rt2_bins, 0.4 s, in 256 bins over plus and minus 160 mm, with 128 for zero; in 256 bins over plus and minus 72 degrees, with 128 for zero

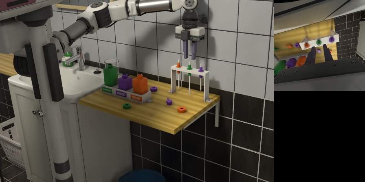R 704 -403 898, 0 0 -100, -23 -97 0, 26. Base. Camera -685 -855 1363, 82 42 -39, 43 -90 -5

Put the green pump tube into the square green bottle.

0 129 129 104 128 128 128 196 128 128 128
